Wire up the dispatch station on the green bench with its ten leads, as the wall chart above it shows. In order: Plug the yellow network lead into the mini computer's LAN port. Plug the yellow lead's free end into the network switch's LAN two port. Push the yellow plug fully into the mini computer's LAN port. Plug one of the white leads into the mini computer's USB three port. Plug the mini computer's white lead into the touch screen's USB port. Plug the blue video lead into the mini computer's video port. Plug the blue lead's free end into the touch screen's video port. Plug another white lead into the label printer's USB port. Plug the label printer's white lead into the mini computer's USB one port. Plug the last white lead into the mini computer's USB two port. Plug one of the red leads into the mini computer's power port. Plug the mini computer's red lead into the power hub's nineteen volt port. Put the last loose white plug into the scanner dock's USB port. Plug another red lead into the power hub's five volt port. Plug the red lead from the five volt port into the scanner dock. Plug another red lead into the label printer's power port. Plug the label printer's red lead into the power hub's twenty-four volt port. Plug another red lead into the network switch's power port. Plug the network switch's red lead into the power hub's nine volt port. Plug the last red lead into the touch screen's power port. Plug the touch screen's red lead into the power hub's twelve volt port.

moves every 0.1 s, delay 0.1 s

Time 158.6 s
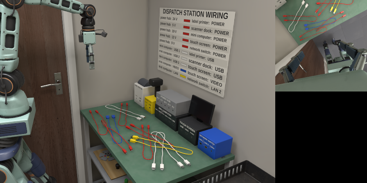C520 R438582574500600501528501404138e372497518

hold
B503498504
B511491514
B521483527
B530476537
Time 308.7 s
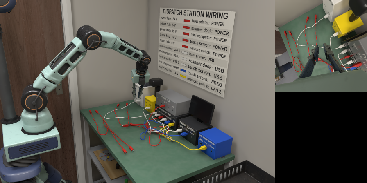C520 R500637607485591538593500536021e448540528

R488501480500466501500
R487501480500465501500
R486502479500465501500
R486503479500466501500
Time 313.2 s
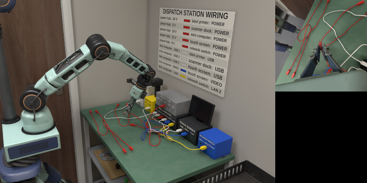C520 R488652584462591518543500590011e458548521

R505476499500535501500
R506478500500535501500
R508480501500535500500
R510481502500536500500
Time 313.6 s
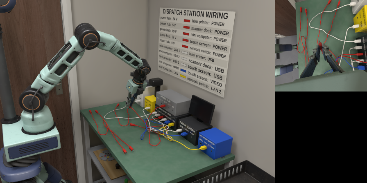C520 R490642584476590536583500555011e448535514

R513486503500536500500
R516492505500535500500
R519496506500536499500
R519498506500535499500
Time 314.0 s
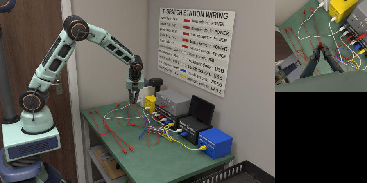C520 R497637585498590543600500504011e437527514

R520498507500536499500
R521499507500536499500
R523499508500535499500
R525500509500534499500
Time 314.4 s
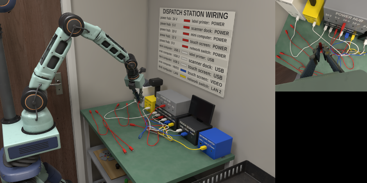C520 R506637588521590538588500452011e430524521

R527502511500534499500
R530505512500531499500
R532510514500524499500
R532516514499515499500
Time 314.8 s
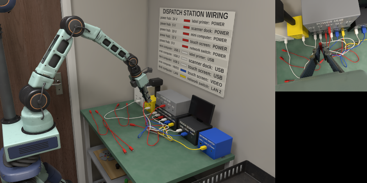C520 R518638593537590525556501417011e427528536

R525517511499507499500
R515513508500502499500
R507507503
hold
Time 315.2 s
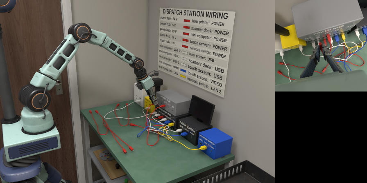C520 R527644598539590521547500412011e433536547

hold
hold
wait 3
R503500502501501499500
R505499503501501498500
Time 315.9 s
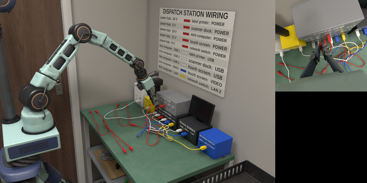C520 R527644598540589521547500412011e433537547

R506499503
R506500503
R508500504
R508500505
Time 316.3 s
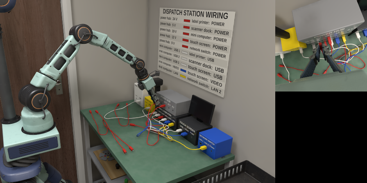C520 R530644599541589521547500412011e434538548

R506499504501500499500
hold
hold
R504500503
R506500503
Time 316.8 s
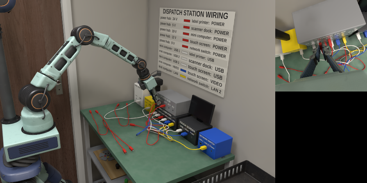C520 R531644600541589521546500411011e435540548

R507500504
R508500504
hold
hold
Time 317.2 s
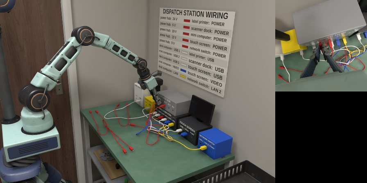C520 R532644600540589521546500411011e436541549

hold
R505500503
R506500503
hold
R507500503
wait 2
R502500501
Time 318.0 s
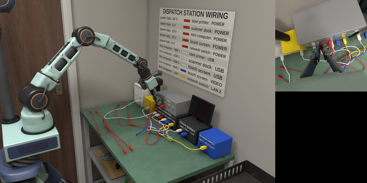C520 R533644600540589521546500411011e437541549

R498500499
hold
R498499499
hold
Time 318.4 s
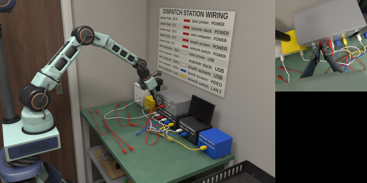C520 R532644600542588522546500411011e436540548

hold
R499499499
R500499500499500500514
R500499500500500500506
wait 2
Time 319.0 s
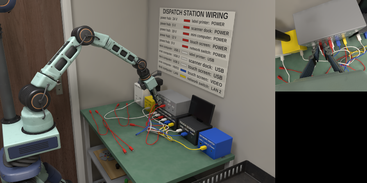C520 R532644600542588522546500411017e436540548

R500501500
hold
hold
hold
R493490497
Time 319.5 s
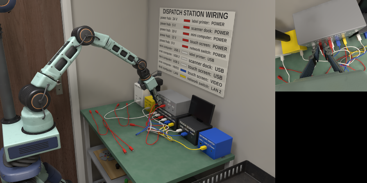C520 R533644600542588522546500411017e436540548

R486481493499498500504
R478476489499487501500
R474479487500476501500
R475486486500469501500e503482455
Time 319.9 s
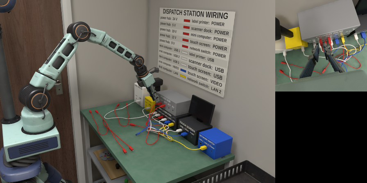C520 R527638598540589524554499416021e432534542

R474493488499464502500e509490459
R475500491499462502500
R478502492500462501500
R479504493500462502500
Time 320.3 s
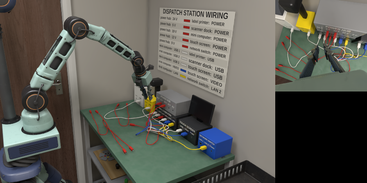C520 R516634592523589539588499452021e435528525

R481503493499462502500
R481504493499461501500
R481505494500462501500
R481506494500462501500
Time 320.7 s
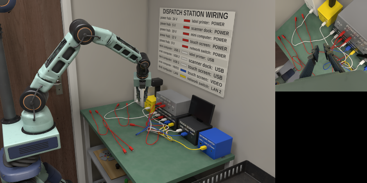C520 R507635589497590544600499508021e443532516

R482508495499463501500
R484513496499463500500
R486519498499463500500
R489526499500464500500
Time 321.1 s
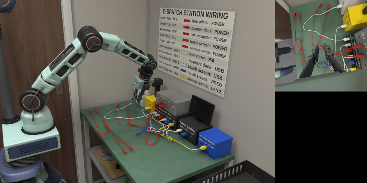C520 R499639587474590534580500560021e452540516

R493531500500467500500
R495537500499474500500
R497539500499483500500
R499532500500492500500
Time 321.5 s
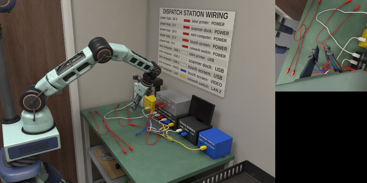C520 R496652586461591517542500591021e461553522

R500522500
R500511500
R500503500500500499500
hold
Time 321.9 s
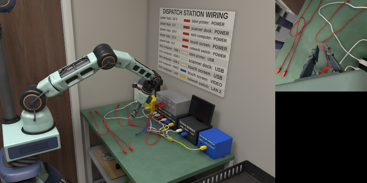C520 R495663586460590515535501594021e464560524

hold
hold
hold
hold
R501508501
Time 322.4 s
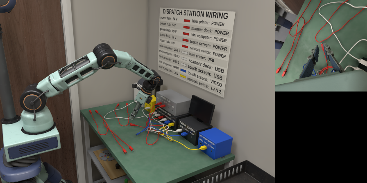C520 R495663586461591515535500594021e464559524

R502517501
R502523501500499500500
R502523501
R501520501
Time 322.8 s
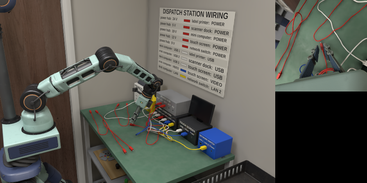C520 R496670587460591514534500594021e466563526

R501515500
R501507500
R500503499500500500500
hold
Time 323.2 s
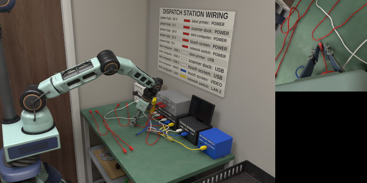C520 R496675587460591514534500594021e468567526

hold
R500502499500500500490
R500501499500500500490
R500500500500500500490
R500500500499500500485
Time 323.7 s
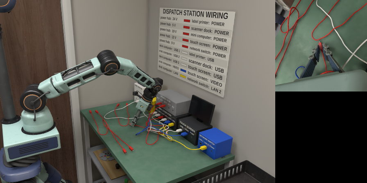C520 R497675587460591515534500594012e468567526

hold
hold
hold
R500488499
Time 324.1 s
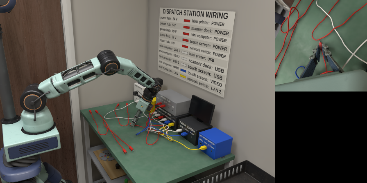C520 R496675587460591514534500594011e467567526

R501476499500501500500
R502463500500508500500
R502456501500516501500
R502454501500523500500
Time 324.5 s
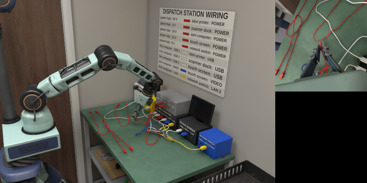C520 R497663587462591517542500591011e465561524

R501458503500527500500e478463488
R500462507500528501500e476466492
R501465511500530501500
R502473517500530500500
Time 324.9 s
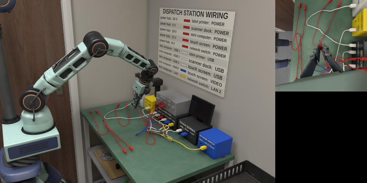C520 R497645589472591531575500566011e456545519

R501480524500531500500
R501489529500532500500
R501495532500532500500
R501499533500532500500
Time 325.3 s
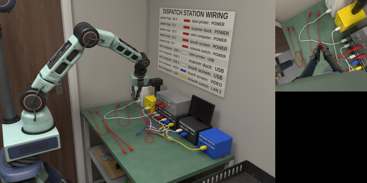C520 R498637600489591541597501524011e446535521

R500499533500533500500
R500499533500533499500
R501500534500533499500
R502503534499532500500
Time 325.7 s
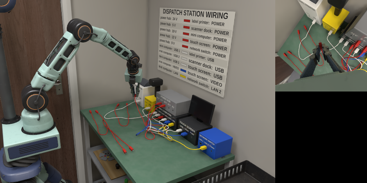C520 R498637615510591541597501475011e437531531

R502506535499531500500
R504514533500530499500
R507523529500530499500
R509533524500528499500
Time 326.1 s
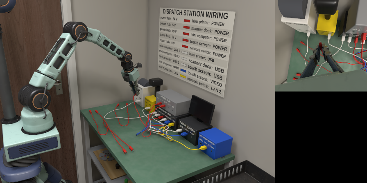C520 R499641629526591532575502434011e428535549

R510539519500525499500
R511542513500518499500
R511541509500511499500
R509533506500505499500
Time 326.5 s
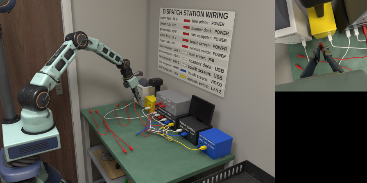C520 R504658637535591522550501414011e423549568

R506521503
R503510500
hold
hold
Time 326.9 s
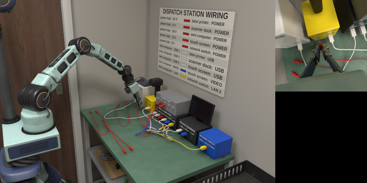C520 R506666638537591521548501412011e425557572

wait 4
R502500502
R504500504
R505501504
R506500504
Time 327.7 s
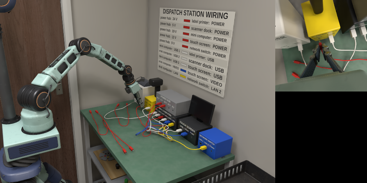C520 R507666639536591521548501412011e426558573

R507500503
R508500504
R506500504501500500500
hold
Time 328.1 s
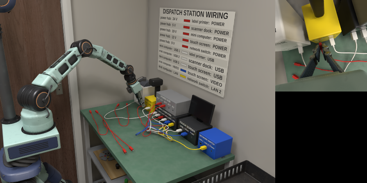C520 R509666640536591520548501412011e428561573

R503500502
hold
hold
R505500503
R506500504
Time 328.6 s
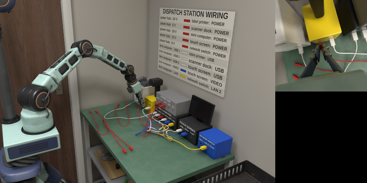C520 R510666640536591521548501412011e428561573

R508500505
R508501505
hold
hold
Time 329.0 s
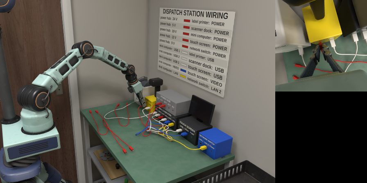C520 R511666641535591520548501412011e429562573

R502500501
R498500499
hold
R498500499
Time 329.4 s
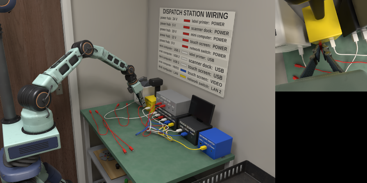C520 R510666641536591522548501412011e429561573

hold
hold
R499500500
R500500500500500500514
R500500500500500500506
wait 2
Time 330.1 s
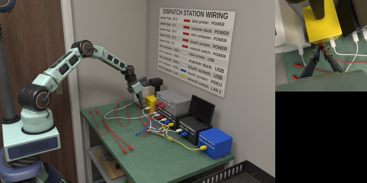C520 R510666641537591521548501412018e429561573

hold
hold
R494490498
R486479496500498500504
R479472498500488500500
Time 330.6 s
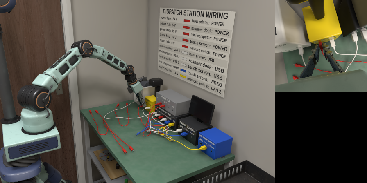C520 R510665641536591521548501412017e428559572

R475474503499477500500
R476482511499470500500
R478491519499466501500
R481498522500465501500
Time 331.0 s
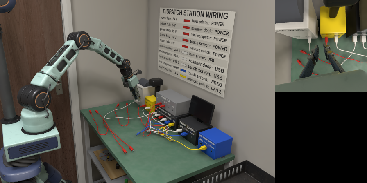C520 R499654642529590531572500431021e428548564

R482501523500464501500e526511488
R482503524500465500500
R480506527501467500500
R478512529501475501500
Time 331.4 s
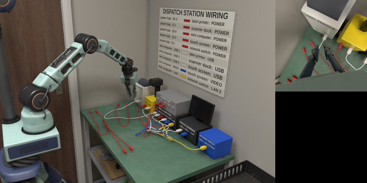C520 R491654652510591540597500477021e438552559

R478516529500484500500
R482519522500492500500
R492517510
R499510502501500500500
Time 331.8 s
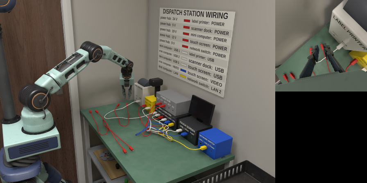C520 R482660664498591541600500504021e442563564

hold
hold
hold
hold
hold
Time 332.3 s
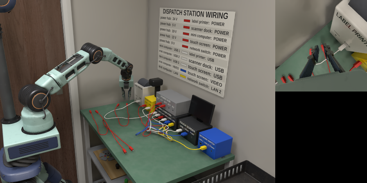C520 R481663664498591542600500504021e442564565

hold
R501508498500499500500
R501516497500497500500
R502522497500497500500
R502523498500498500500
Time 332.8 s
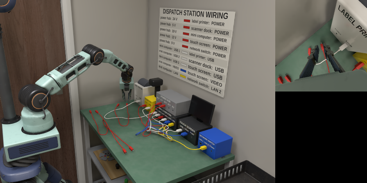C520 R482668663497591542600500507021e443566565

R501520498
R501514499
R500507500
hold
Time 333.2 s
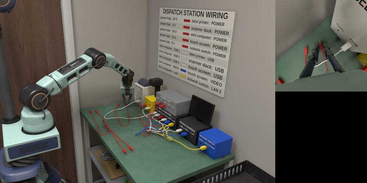C520 R482674663497591542600500508021e445571566

R500503500
hold
R500503500500500500490
R500502500500500500490
R500501500500500500490
R500500500500500500488
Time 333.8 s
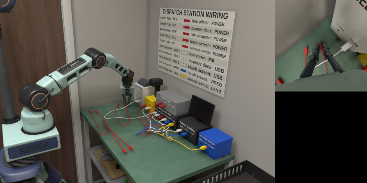C520 R482675663497591542600500508012e446571565

hold
hold
hold
hold
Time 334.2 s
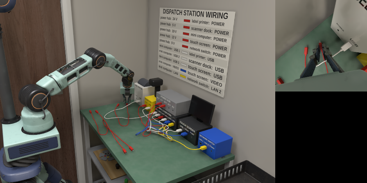C520 R482675663497591542600500508011e446571565

R500491499
R500480497
R501466496
R500458496
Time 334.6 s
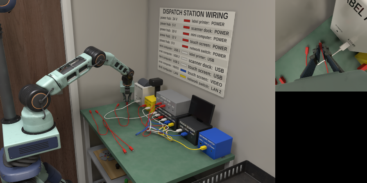C520 R482670662497591542600500508011e445568564

R500456497
R500462498
R501474499
R501484500
